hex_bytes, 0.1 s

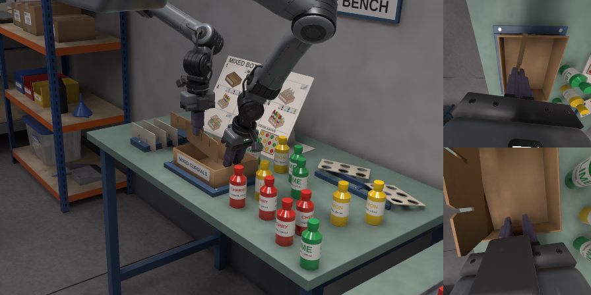R 47 637 1486, -21 94 27, 79 0 61, 24. L -59 567 1564, 0 100 0, 89 0 47, 2. Base. Camera 704, 1 37 93, 100 -3 0

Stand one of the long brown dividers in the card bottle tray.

800800800800800800BEF7CF80184D800800800FFC800800800
